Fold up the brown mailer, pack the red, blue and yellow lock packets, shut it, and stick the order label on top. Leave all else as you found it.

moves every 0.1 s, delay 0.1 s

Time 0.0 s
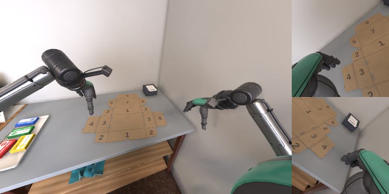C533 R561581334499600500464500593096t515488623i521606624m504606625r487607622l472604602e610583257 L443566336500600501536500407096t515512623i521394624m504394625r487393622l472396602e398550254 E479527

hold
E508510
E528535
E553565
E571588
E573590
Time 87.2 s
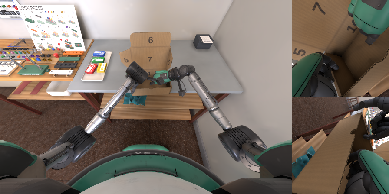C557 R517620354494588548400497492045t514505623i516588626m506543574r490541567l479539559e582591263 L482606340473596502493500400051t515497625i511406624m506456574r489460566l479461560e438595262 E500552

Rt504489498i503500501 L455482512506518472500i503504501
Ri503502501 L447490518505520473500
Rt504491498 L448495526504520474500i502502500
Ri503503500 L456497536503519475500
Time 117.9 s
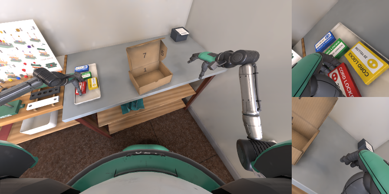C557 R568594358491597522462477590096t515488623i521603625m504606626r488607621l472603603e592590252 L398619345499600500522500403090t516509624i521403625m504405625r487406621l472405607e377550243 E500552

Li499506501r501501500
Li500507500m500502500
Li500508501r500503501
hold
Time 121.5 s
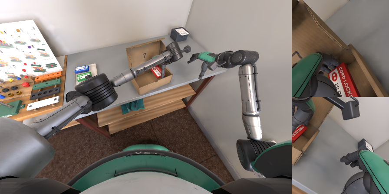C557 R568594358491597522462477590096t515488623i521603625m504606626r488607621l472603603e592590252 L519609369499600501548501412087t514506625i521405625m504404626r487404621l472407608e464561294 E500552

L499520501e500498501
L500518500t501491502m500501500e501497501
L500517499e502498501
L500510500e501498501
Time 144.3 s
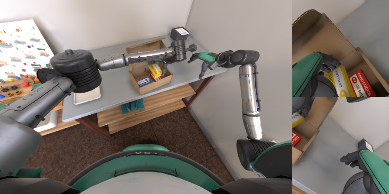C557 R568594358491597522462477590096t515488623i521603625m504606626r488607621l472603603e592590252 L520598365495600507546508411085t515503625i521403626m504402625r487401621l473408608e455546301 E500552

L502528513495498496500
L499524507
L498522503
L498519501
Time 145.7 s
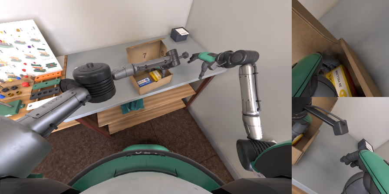C557 R568594358491597522462477590096t515488623i521603625m504606626r488607621l472603603e592590253 L521616370500600500548500412086t516503624i521402625m503401625r488401621l473407608e465553297 E500552

Lt500502500i500498500m500498500r500498500l500498499
Lt500502501i500498501m500497501r500497500l500497499
Lt500503500i500497500m500496500r500496500l500496498
Lt500503500m500497500r500497500l500496498
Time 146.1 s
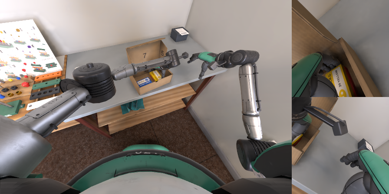C557 R568594358491597522462477590096t515488623i521603625m504606626r488607621l472603603e592590252 L521617370500600500548500412093t516506624i521399626m504398625r488398622l473404607e465553297 E500552

Ll500494497
Ll499493497
hold
hold
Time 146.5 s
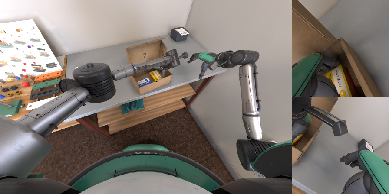C557 R568594358491597522462477590096t515488623i521603625m504606626r488607621l472603603e592590252 L521617370500600500548500412096t515509624i521399626m504396625r488396622l473398604e465553297 E500552

R499499498 L500498500i500498499
R494498491500496500500 L500488500
R488497482500492500500 L500476500
R480496472500488500500 L500466499501500501500e492484507
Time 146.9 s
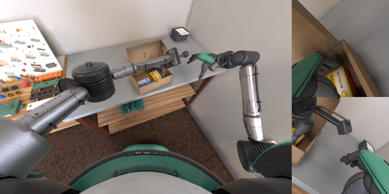C557 R567593356491597521459477588096t515488623i521603625m504606626r488607621l472603603e592590251 L521613370500600500548500412095t516509624i521401626m504396625r488396622l472398603e465553297 E500552

R476496466500486501500 L500463495502501501500e490484508
R475495464500485501500 L497465485506502503500e479489507
R477495467500486501500 L492471472510504505500e469493507
R481496473500489500500 L486478458513506506500
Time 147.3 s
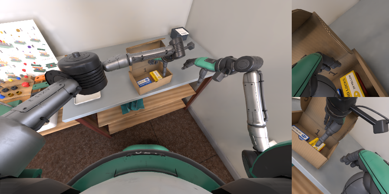C557 R557592342486597520443476579096t515488623i521603625m504606626r488607621l472603603e594591244 L520599366497600507546507412095t516509624i521402626m504396625r488396622l472398603e459547300 E500552

R486497481499492500500 L481482451514508507500
R492498490499495500500 L475481452510514505500
R497499496 L469477457504521503500e440487498
L462473462499527502500e428480491
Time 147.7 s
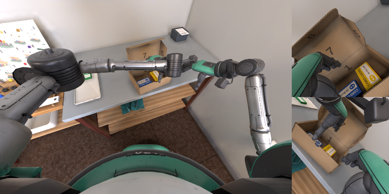C557 R553591335484597518436476573096t515488623i521603625m504606626r488607621l472603603e594591240 L512590348492597524531526408095t516509624i521402626m504396625r488396622l472398603e442546302 E500552

L460471465497529501500e422479481
L463471470496528500500e427480473
L468475474496525500500e438482469
L476481480497519500500
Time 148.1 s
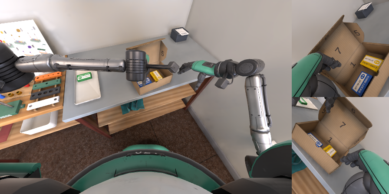C557 R553591335484597518436476573096t515488623i521603625m504606626r488607621l472603603e595591240 L497579335501597523493523403095t516509624i521402626m504396625r488396622l472398603e413538295 E500552

L484487486497514500500
L492493493
hold
L500500500500500500500
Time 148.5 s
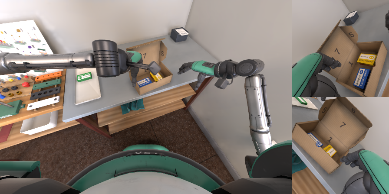C557 R553591335484597518436476573096t515488623i521603625m504606626r488607621l472603603e595591240 L491575329505598520477521405095t516509624i521402626m504396625r488396622l472398603e398534286 E500552

L500500500
hold
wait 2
B500498502
B501492508
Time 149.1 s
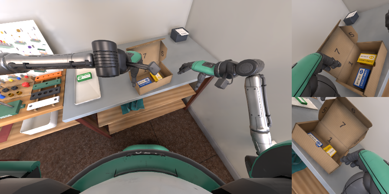C557 R553591335484597518436476573096t515488623i521603625m504606626r488607621l472603603e595591240 L491575329505598520477521405095t516509624i521402626m504396625r488396622l472398603e398534286 E500552

B502483517
B504474526
B505465534
B507457542
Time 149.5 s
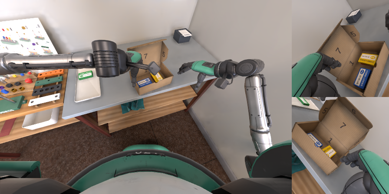C557 R553591335484597518436476573096t515488623i521603625m504606626r488607621l472603603e594591239 L491575329505598521477521405095t516509624i521402626m504396625r488396622l472398603e398534287 E500552

B508450549
B509445555
B510441559
B511438563
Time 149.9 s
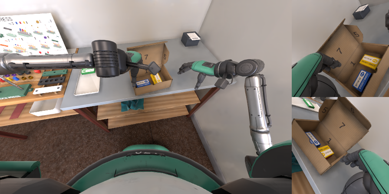C557 R553591335484597518436476573096t515488623i521603625m504606626r488607621l472603603e592591238 L491575329505598521477521405095t516509624i521402626m504396625r488396622l472398603e397534288 E500552

B512435565
B512434566
B512435565
B511437563
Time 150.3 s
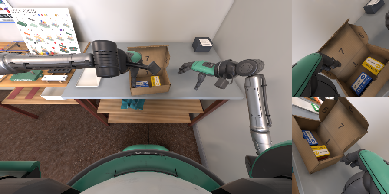C557 R553591335484597518436476573096t515488623i521603625m504606626r488607621l472603603e592591238 L491575329505598521477521405095t516509624i521402626m504396625r488396622l472398603e396534288 E500552

B510440560
B509445556
B508451550
B507457543
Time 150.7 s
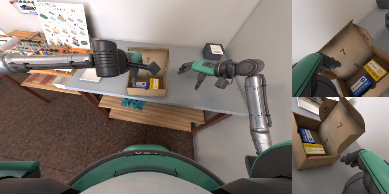C557 R553591335484597518436476573096t515488623i521603625m504606626r488607621l472603603e592591239 L491575329504598521477521405095t516509624i521402626m504396625r488396622l472398603e396534287 E500552

B505464536
B504472527
B503481518
B501491509
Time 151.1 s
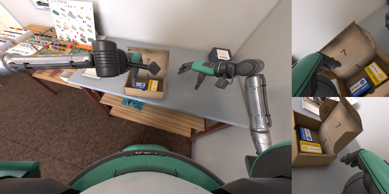C557 R552591335484597518436476573096t515488623i521603625m504606626r488607621l472603603e594591240 L491575329504598520477521405095t516509624i521402626m504396625r488396622l472398603e397534286 E500552

hold
hold
hold
hold
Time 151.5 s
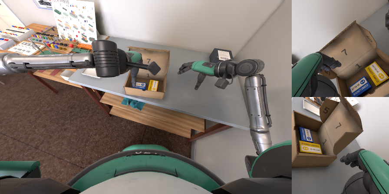C557 R553591335484597518436476573096t515488623i521603625m504606626r488607621l472603603e595591241 L491575329505598521477521405095t516509624i521402626m504396625r488396622l472398603e399534286 E500552

hold
R497503495503493504500t500508502i500497501m500496500r500496500l500496502 L506491506499499500500t499496500i500498499m500505500r500504500l500501501
R491505488507485508500t500514502i500491501m500490500r500490500l500492504 L511482512t499490500i500504499m500511500r500509500l500506503
R487508483510478511500t500516501i500489500m500489500r500488500l500489505 L518472519498498501500t500488500i500506499m500513500r500512500l500508504
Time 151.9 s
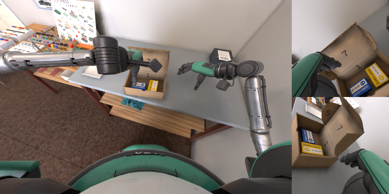C557 R551592334480596519432472568096t515491624i521602626m504604626r488604622l473599605e594591239 L493572331505598520478520405091t515507624i521403627m504399625r488398622l472398604e399534286 E500552

R486510481511474513500t500511500i500490499m500489500r500488500l500495502 L522466524497497501500t500489500m500513501r500512500l500510504
R485512483511472514500t500502499i500493499m500490500r500495500l500496502 L526461529496496501500t500488500i501507499m500512500r500512500l500511503
R485513487511473514500t500502500m500495500r500495500e487507502 L526462533497496501500t500487500i501510500m500512500r500512500l500510502e537478519
R482516494508480510500m500496500r500496500 L523473537498497501500t500495500i500511500m500505500r500510500e533482515
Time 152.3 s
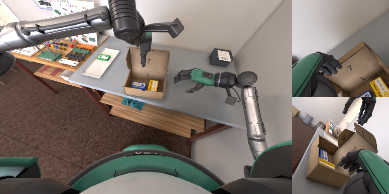C557 R545595327455587522420450534071t515504624i521589625m504590626r488592622l473590609e592593233 L502558341503599515482515403064t515492624i521411626m504415625r488413622l473412609e410528295 E500552

R480518501505489505500t500507500i500498500m500501499 L517486540499498500500t500496500i500509500m500505500r500505500l500504500
R481518507502496502500t500501500i500499500m500498500 L511498541t500497500r500503500l500504500
R485516510t500504500i500497500 L507506539t500499500i500500499m500501500
R491510508t500498500i500501500 L505509533t500494500i500502500m500502500
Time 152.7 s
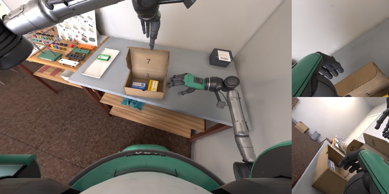C557 R537602328445581520421442519065t515508624i521587625m504589625r488588622l472590609e586596236 L508554357502599513484513402049t515485624i521421626m504422625r488421622l473419609e423524300 E500552

Ri500501500 L504507525t500501500i500501500m501500500
L502504514t500496500i500504500m500502500
Lt500501500i500501500m501500500
Lm499500500
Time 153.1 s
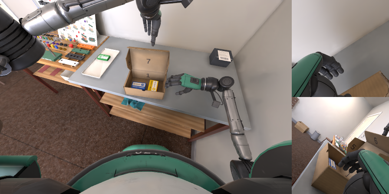C557 R535604329446581520421442519066t515506624i521587625m504588626r488588622l472590609e585596237 L509556366502599513484513402045t515483625i521423625m504423625r488421622l472420610e427526301 E500552

Li500499500
R500500500 L500500500i500499500
hold
R500502500 L501504501m501500500
R500505500 L501512502
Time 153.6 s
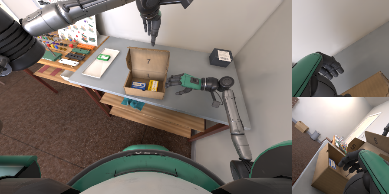C557 R535604329446581520421442519066t515506624i521587625m504588626r488588622l472590609e585596237 L510556366502599514484514402046t515484625i521423625m503422625r488422622l472420610e427526301 E500552

R500508500 L500518500e499505500
R500509500 L499519496499501500500
R500509500 L498516491497501500500
R500509500 L497515486496500501500
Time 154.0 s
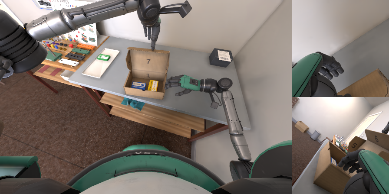C557 R535607329446581520421442519066t515506624i521587625m504588626r488588622l472590609e584597237 L510563366502599513484513402046t515484624i521423625m504422625r488422622l472420610e426529301 E500552

R500507500 L497514484496500501500
L497515485496500501500
L497517487496500501500t500501500
Rm500497500 L498518488496500501500
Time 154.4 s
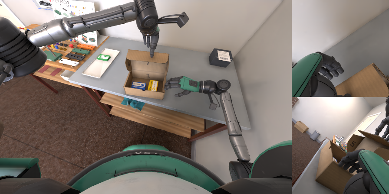C557 R535609330445581521421441519068t515506624i521589625m504590625r488588622l472590609e584597237 L509568360501600508484508402046t515484624i521423625m504422625r488422622l472420610e425530301 E500552

Rm500496500 L498518489496500501500
Ri500498500 L498518489
Rm499495500 L497519489499500500500e494505498
L497518487
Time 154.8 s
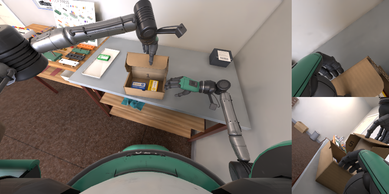C557 R535609330445581521421441519068t515506624i521589625m504590625r488588622l472590609e584597237 L508575355500600503484503401047t515484624i521423625m504422625r488422622l472420610e423533300 E500552

L497517486501500500500
Ri500498501m500494501 L498517486
L498514490501500500500
Ri501498501 L499508495m499501500
